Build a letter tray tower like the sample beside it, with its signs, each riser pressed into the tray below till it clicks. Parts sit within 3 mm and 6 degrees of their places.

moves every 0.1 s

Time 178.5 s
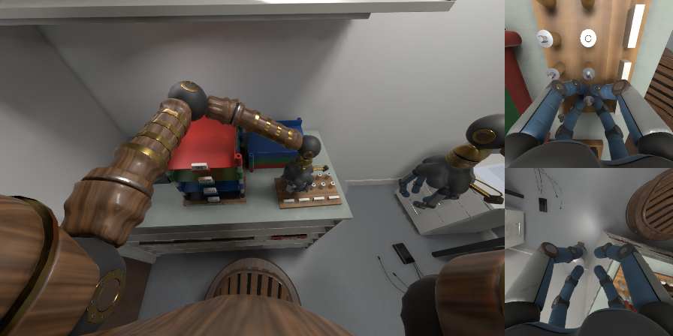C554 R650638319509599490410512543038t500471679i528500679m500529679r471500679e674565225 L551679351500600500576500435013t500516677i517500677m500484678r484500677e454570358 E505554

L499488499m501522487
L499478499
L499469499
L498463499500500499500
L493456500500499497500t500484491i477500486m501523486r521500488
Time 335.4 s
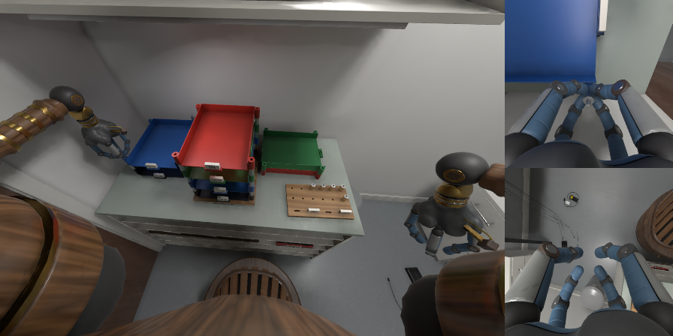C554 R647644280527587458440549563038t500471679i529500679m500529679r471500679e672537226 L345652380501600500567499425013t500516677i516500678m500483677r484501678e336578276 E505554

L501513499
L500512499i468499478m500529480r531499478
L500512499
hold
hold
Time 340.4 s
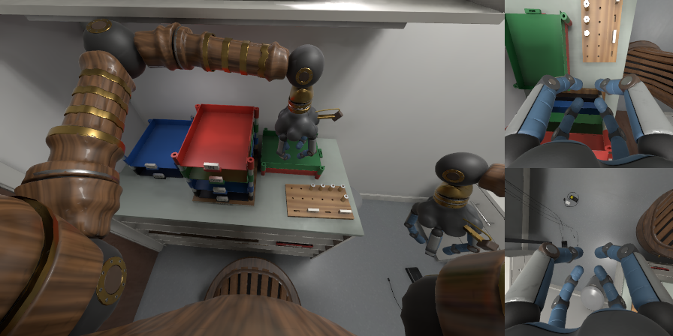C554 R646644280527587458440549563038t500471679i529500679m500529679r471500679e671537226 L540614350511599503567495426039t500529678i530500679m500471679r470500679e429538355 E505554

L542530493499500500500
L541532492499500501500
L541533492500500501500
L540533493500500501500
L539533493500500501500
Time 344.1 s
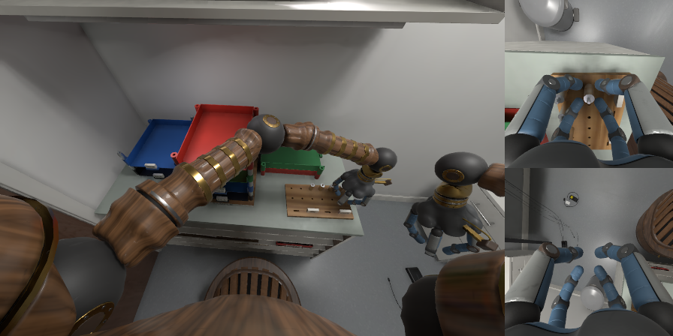C554 R646644280527587458440549563038t500471679i529500679m500529679r471500679e670537227 L609681339500600500567500426039t500529678i530500679m500471679r470500679e509580336 E505554

Lt500495500i495500500m500505500r506500500
Lt500490500i489500500m500511500r512500500
Lt500489500i489500500m500512500r513500500
Lt500490500i488500500m500511500r508500499
Lt500494498i491500496m500509496r510500495
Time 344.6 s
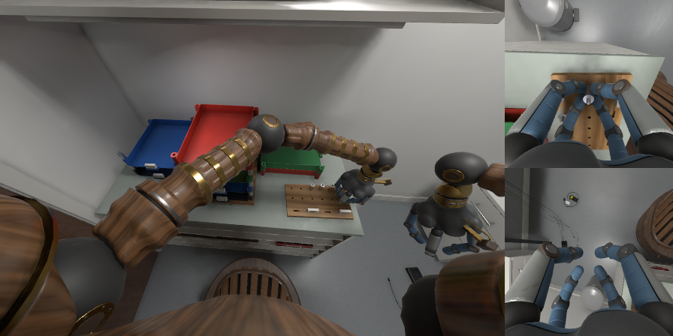C554 R646644280527587458440549563038t500471679i529500679m500529679r471500679e670537227 L609681339500600500567500426017t500518679i519500679m500482680r482500679e509580336 E505554

Lt500487492i480500488m500520488r520500488
Lt500479486i470500479m500530478r531500479
Lt500478486i469500478m500531478r532500478
L498493499t500481488i473500481m500528481r528500481
L498482499t500486492i479500487m500521487r521500487
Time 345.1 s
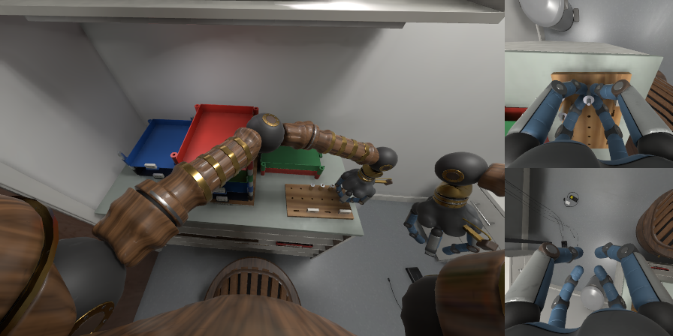C554 R646644280527587458440549563038t500471679i529500679m500529679r471500679e670537227 L609679338500600500567500426013t500516677i517500677m500484678r484500677e508580336 E505554

L499472500
L499465499
L494462499
L486460501499500499500
L475462502498499498500t500484491i477500486m500523486r523500486
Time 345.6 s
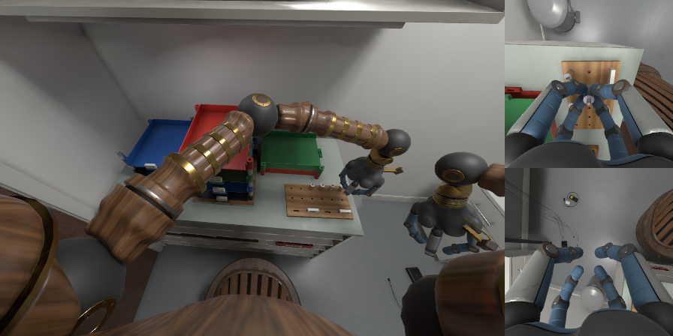C554 R646644280527587458440549563038t500471679i529500679m500529679r471500679e670537227 L605659339502600500568499426013t500517678i517500678m500484678r484500677e503569341 E505554

L463466504498499497500t500482489i474500483m500526483r526500484
L455470505498499497500t500480487i471500480m500529480r529500481
L452473505498499497500t500479486i470500479m500530479r530500479
L452475504498499497500
L452475504498499497500
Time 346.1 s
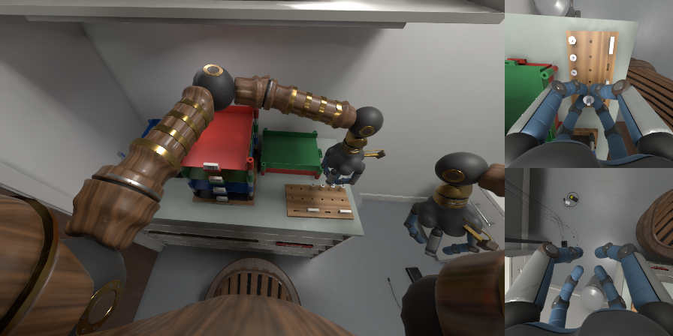C554 R646644280527587458440549563038t500471679i529500679m500529679r471500679e671537226 L581644341509600498569492428013t500516677i517500678m500484678r484500677e475558354 E505554

L452475504498499497500
L452475505498499497500
L452474505498499497500
L453473505498499497500
L454472504498499498500
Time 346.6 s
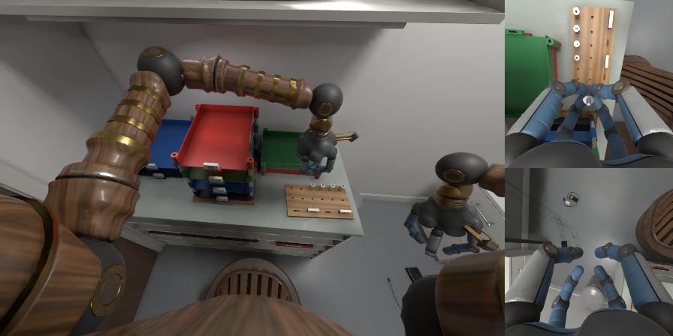C554 R646644280527587458440549563038t500471679i529500679m500529679r471500679e671537226 L556629344516599496569486429013t500516677i517500677m500484678r484500677e444550358 E505554

L455471504499499499500
L456469505500499499500
L456468504500499499500
L457467504500499499500
L457467505500499500500
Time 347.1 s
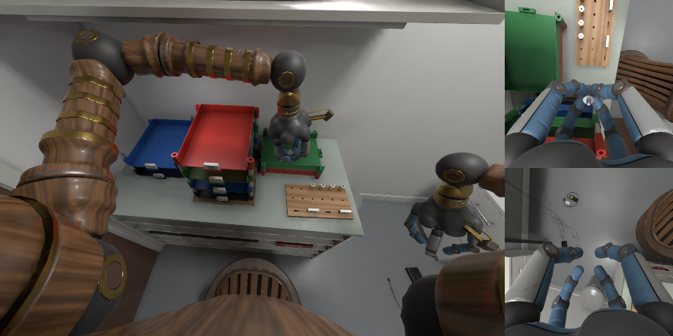C554 R646644280527587458440549563038t500471679i529500679m500529679r471500679e671537226 L532612347519598497570484431013t500516677i517500677m500484678r484500677e417541354 E505554

L457467505501498501500
L457468505
L456470505501499501500
L455472505502499501500
L453474506502498502500
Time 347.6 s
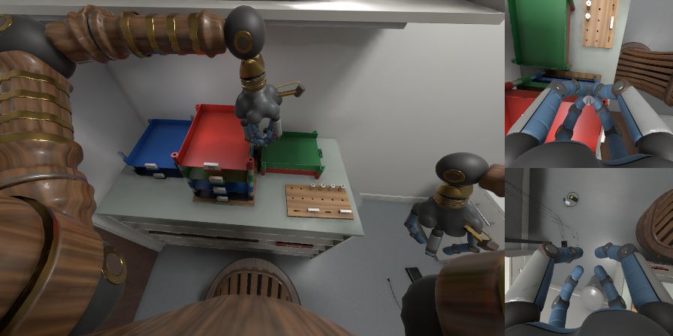C554 R647644280527587458440549563038t500471679i529500679m500529679r471500679e671537226 L508596350518598502572488432013t500516677i517500677m500484678r484500677e394533343 E505554

L451477506502498503500
L450481507502498503500
L449485507501498503500
L448489507501499503500
L447492507502499503500
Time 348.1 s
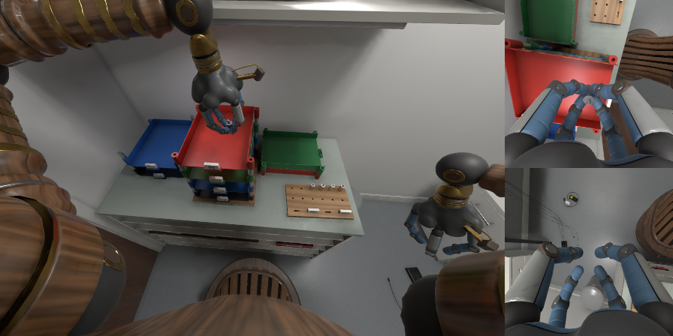C554 R647644280527587458440549563038t500471679i529500679m500529679r471500679e671537226 L481587354514599506575494434013t500516677i517500677m500484678r484500677e373530327 E505554

L447495507502498503500
L447497508501498503500
L447500508501498503500
L447503508502498503500
L447506508502498503500
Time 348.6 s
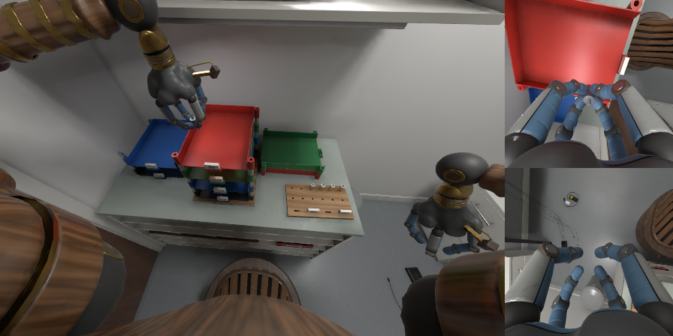C554 R647644280527587458440549563038t500471679i529500679m500529679r471500679e671537226 L452587359509599509577499437013t500516677i517500677m500484678r484500677e354535309 E505554

L448509508501498503500
L449512509501499503500r529501480
L450514509502499503500
L451518509502498503500
L452520509501498503500
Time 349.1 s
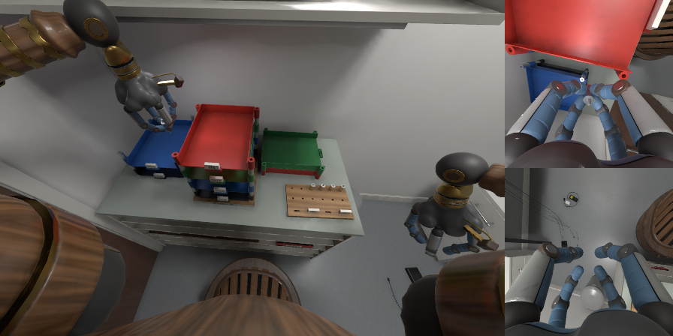C554 R647644280527587458440549563038t500471679i529500679m500529679r471500679e672537226 L424596364504599512579504439013t500516677i517500677m500484678r484500677e342544292 E505554

L454522510500498502500
L455524511500498502500
L456525513500498502500
L457525514500498502500
L457526516499499502500
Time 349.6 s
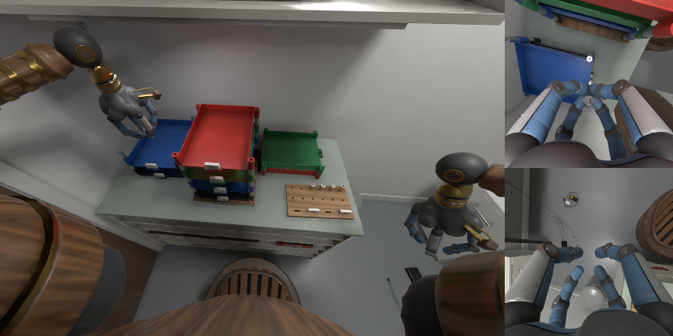C554 R647644280527587458440549563038t500471679i529500679m500529679r471500679e672537227 L399610371501599510581505441013t500516677i517500677m500484678r484500677e337554281 E505554

L457525518497499502500
L459522520496498502500
L462519522496498503500
L468515519496499503500
L477510514497499502500
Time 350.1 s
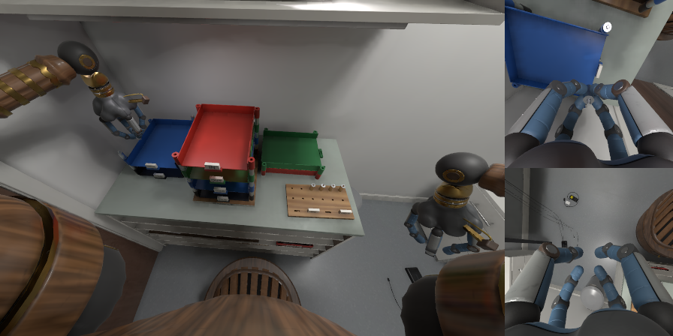C554 R647644280527587458440549563038t500471679i529500679m500529679r471500679e672537226 L378621381499600502582502443013t500516677i517500677m500484678r484500677e338559284 E505554

L487505509
L495501503500500501500
Lt500481487i473501481m499527481r526501483
Lt500485491i479501487m499521487r520501489
hold
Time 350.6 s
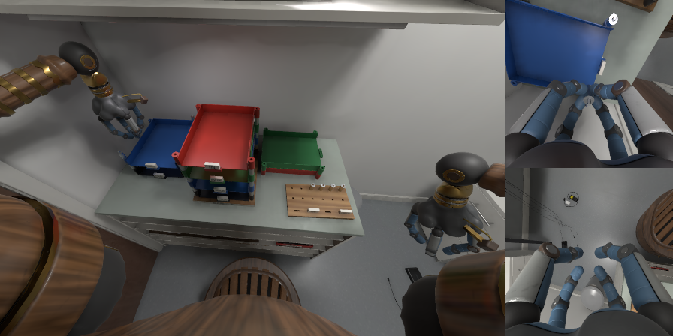C554 R647644280527587458440549563038t500471679i529500679m500529679r471500679e672537226 L376622383498600501582502443013t500516677i517500677m500484678r484500678e338559286 E505554

hold
Lr520500488
L501499500
L502499500
L501499499
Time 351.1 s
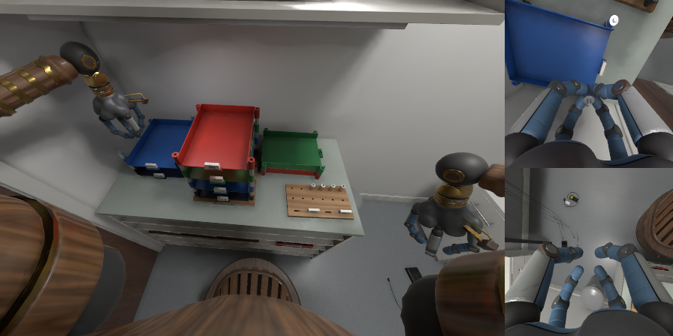C554 R647644280527587458440549563038t500471679i529500679m500529679r471500679e672537226 L376622384498600501582502443013t500516678i517500677m500484678r484500678e338559286 E505554

hold
hold
B500502495
B499510483
B498520466
B498528451
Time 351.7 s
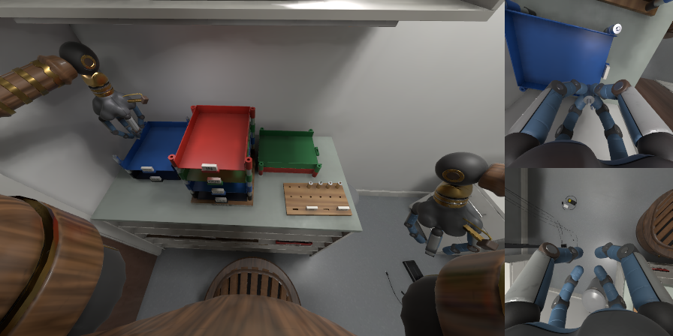C554 R646645280527587458440549563038t500471679i529500679m500529679r471500679e670537226 L376622383497600501582503443013t500516678i517500677m500484678r484500678e337559286 E505554

B498533442
B498535440
B498533442
B499528450
B499520464
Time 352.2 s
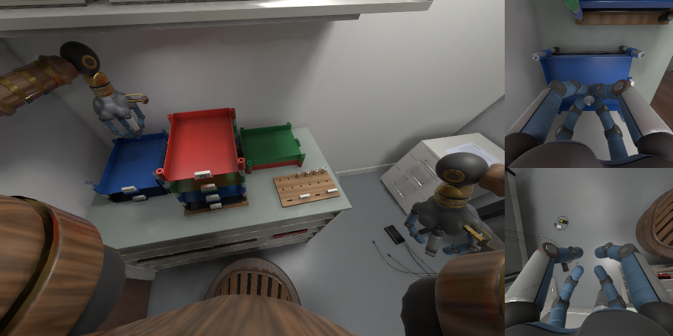C554 R647644280527587458440549563038t500471679i529500679m500529679r471500679e673537227 L377622384498600501582502443013t500516678i517500677m500484678r484500678e339559287 E505554

B499510481
hold
hold
hold
hold
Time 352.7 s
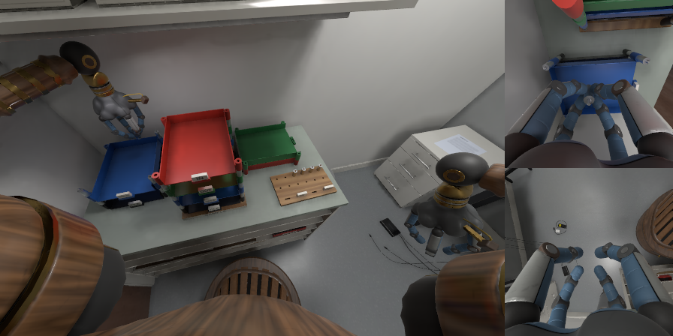C554 R647644280527587458440549563038t500471679i529500679m500529679r471500679e671537226 L376622383497600501582503443013t500516678i517500677m500484678r484500678e338559286 E505554

hold
L497500500
L488503502
L476508505500499499500
L464512509
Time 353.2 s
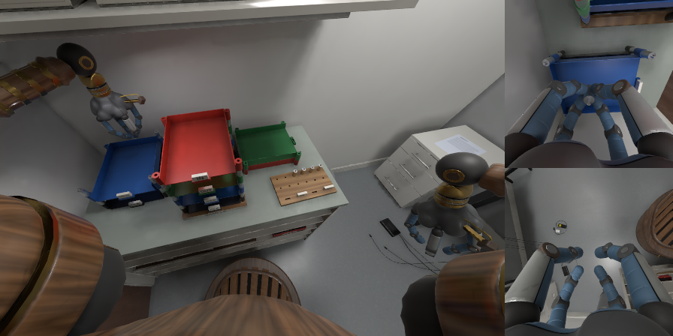C554 R647644280527587458440549563038t500471679i529500679m500529679r471500679e672537226 L371624385498600501582502443013t500516678i517500677m500484678r484500678e338560286 E505554

L455515512499499499500
L451517512499498500500t500483489i478501486m500522486r522500486
L450517512500498500500t500481487i475501483m500526483r525500483
L451516512t500479486i472501481m500529481r528500481
L451516512501499501500t500478485i470501479m500530479r529501480
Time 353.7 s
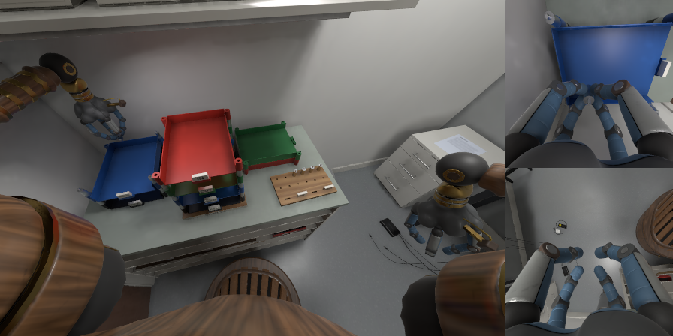C554 R647644280527587458440549563038t500471679i529500679m500529679r471500679e672537226 L344633392501600499584499445013t500516677i517500677m500484678r484500678e339564288 E505554

L451517512501498501500
L451516512
L451516511501499501500
L454515510501498501500
L464512508
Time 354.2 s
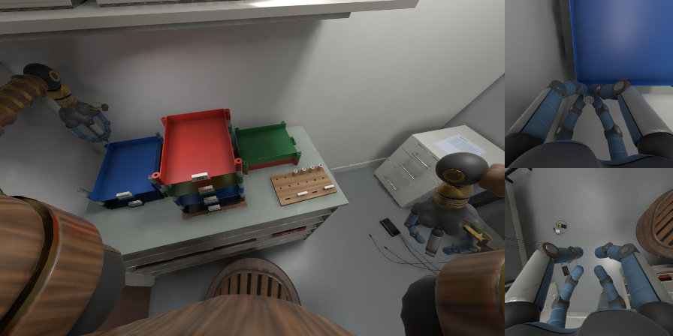C554 R647644280527587458440549563038t500471679i529500679m500529679r471500679e672537226 L317643398502600499585498448013t500516677i517500677m500484678r484500678e344569298 E505554

L475507505
L487502502
hold
Lt500480487i473501482m500527482r526501483
Lt500485490i480501487m500521487r520501488
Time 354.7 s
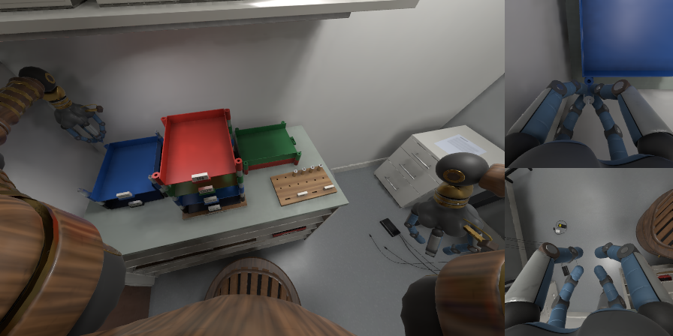C554 R647644280527587458440549563038t500471679i529500679m500529679r471500679e672537226 L310645400501600500586499448013t500516677i517500677m500484678r484500678e346570302 E505554

L501499500
hold
L502501499
L503503499501500501500
L503507499
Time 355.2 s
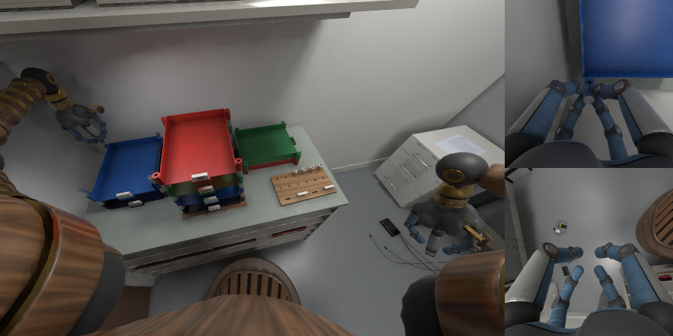C554 R647644280527587458440549563038t500471679i529500679m500529679r471500679e672537226 L311647400500600500586500448013t500517677i517500677m500484678r484500678e346570301 E505554

L501510499
L501511499
L501511499
L500512499
L500514500t500482489i476501485m500524485r523500486
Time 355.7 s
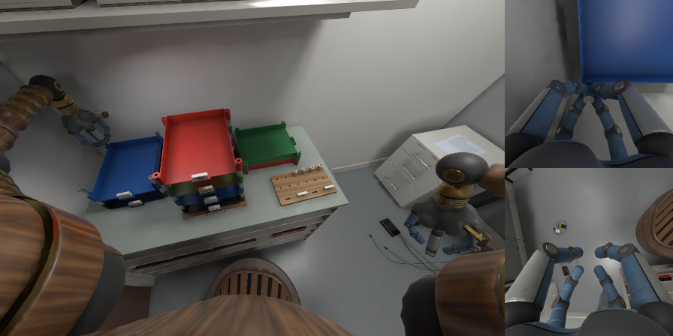C554 R647644280527587458440549563038t500471679i529500679m500529679r471500679e672537226 L311653400500600500586500448013t500517677i517500677m500484677r484500677e346574302 E505554

L501513500t500483490i478501487m500522486r521500487
L501513500i474500483m500526483r527500482
L500513500t500480488i471500481m500529480r530500480
Lt500479487i470500479m500530478r531500478
Lm500530479
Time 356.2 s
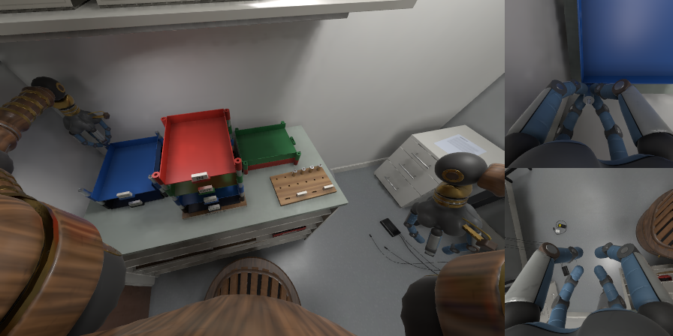C553 R647644281527587458440549563038t500471679i529500679m500529679r471500679e671538228 L310653401499600501586501448012t500516677i517500677m500484677r485500677e346574303 E505554

L500510500t500489494i484500491m500516491r517500491
L500505500t500501500i500500501m500500501r500500501
L500503500i501500500m500499500r499500500
Lt500501500i501500500m500499500r499500500
L500497500t500501499i502500499m500498499r499500498
L500484499t500502500i503500500m500497500r499500499
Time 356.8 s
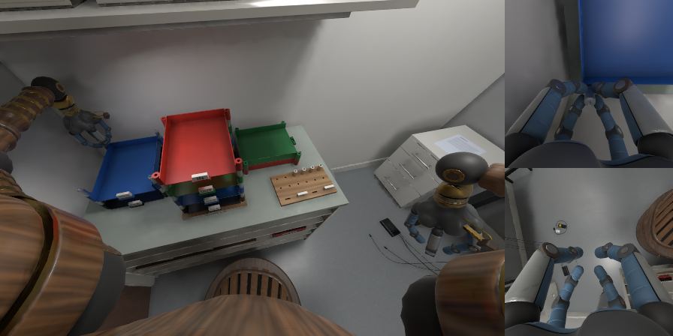C554 R647644280527587458440549563038t500471679i529500679m500529679r471500679e672537226 L311653400500600500586500448018t500520678i518501677m500482677r480501679e346574302 E505554

L501473499t500508500i508500501m500491501r492500500
L501465499t500510500i509500501m500491501r490499500
L504462496501498499500t500508501i507500501m500492501r491499501
L508462491502494499500t500503501i504500501r496499501e492488484
L512467486504490498500t500499501r499500501e487492475
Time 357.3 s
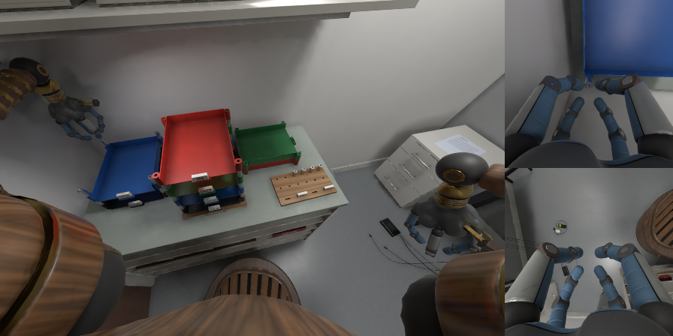C554 R647644280527587458440549563038t500471679i529500679m500529679r471500679e672537226 L312636399500600502588501452038t500530678i527501678m500473678r471500678e343566297 E505554

L516474484506488497500
L516480484505489496500t500499500i501499500
L513484487504491496500m500499500
L508488492502494498500
L504494496
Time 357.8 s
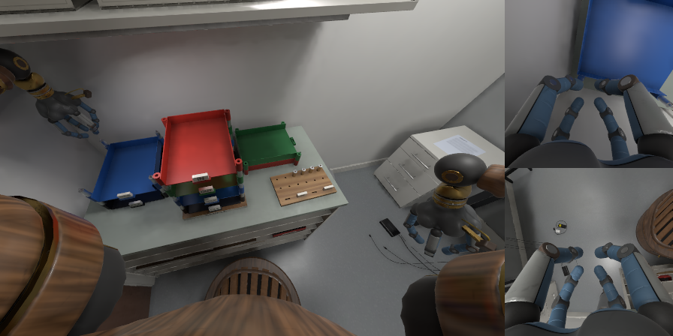C554 R647645280527587458440549563038t500471679i529500679m500529679r471500679e672538227 L319626393503599511595501469037t500528679i528500678m500471679r471500679e337564283 E505554

L502499499500500499500
hold
L500499499
B500497501
B501491503
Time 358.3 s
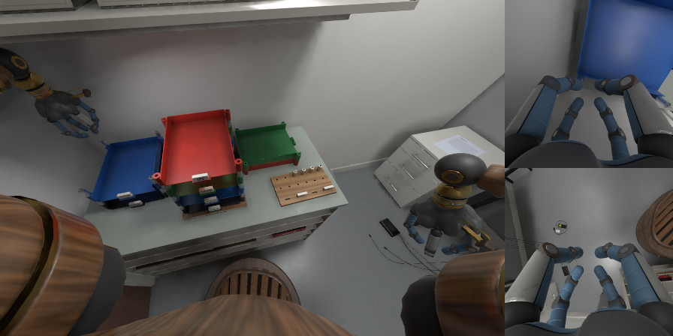C554 R647645280527587458440549563038t500471679i529500679m500529679r471500679e673538227 L320626393504599511595500469038t500528679i528500679m500471679r471500679e338564283 E505554

B503482507
B504473511
B505464514
B506456517
B508449520
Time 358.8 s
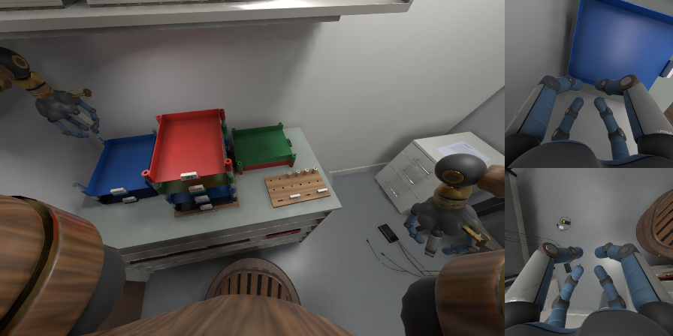C554 R648645280527587458440549563038t500471679i529500679m500529679r471500679e673538226 L321626393504599511595500469038t500528679i528500679m500471679r471500679e338564283 E505554

B509444522
B509440524
B510437525
B510435526
B510434526
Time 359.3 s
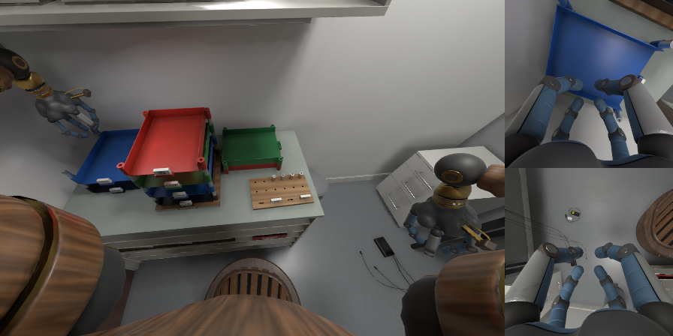C554 R647645280527587458440549563038t500471679i529500679m500529679r471500679e672538227 L320626393504599511595500469038t500528679i528500679m500471679r471500679e337564283 E505554

B510434526
B510436526
B510440524
B509445522
B507450520
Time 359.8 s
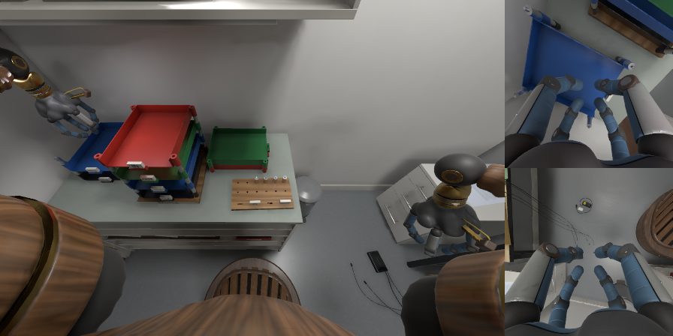C554 R647645280527587458440549563038t500471679i529500679m500529679r471500679e671538227 L319625393503599511595500469038t500528679i528500679m500471679r471500679e336564283 E505554

B506457518
B505464514
B504473511
B503482508
B501491504
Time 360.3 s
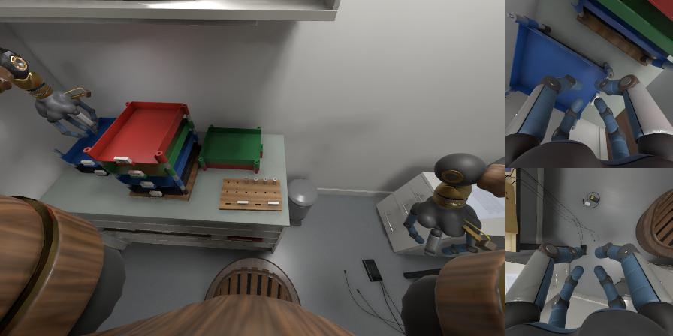C554 R647645280527587458440549563038t500471679i529500679m500529679r471500679e671538227 L319625393503599511595500469038t500528679i528500679m500471679r471500679e336564283 E505554

hold
hold
hold
hold
hold
